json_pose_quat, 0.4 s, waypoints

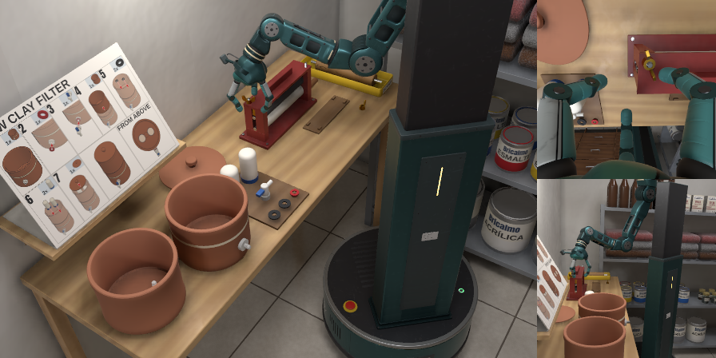R 178 447 947, 4 2 -100, 30 -95 -1, 73, tips 0 -38 153, 49 28 152, -35 20 152. Base. Camera -1300 533 2021, 73 -6 -68, -13 -99 -6
{"arm": {"position": [0.178, 0.447, 0.947], "rotation": [0.006, -0.988, -0.151, -0.019], "gripper": 0.073, "thumb": [0.000, -0.038, 0.153], "index": [0.049, 0.028, 0.152], "middle": [-0.035, 0.020, 0.152]}, "base": [0.000, 0.000, 0.000]}

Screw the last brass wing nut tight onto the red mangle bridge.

{"arm": {"position": [0.203, 0.384, 0.964], "rotation": [0.063, -0.984, -0.149, -0.074], "gripper": 0.059, "thumb": [0.000, -0.032, 0.153], "index": [0.042, 0.025, 0.152], "middle": [-0.028, 0.016, 0.152]}, "base": [0.000, 0.000, -0.001]}
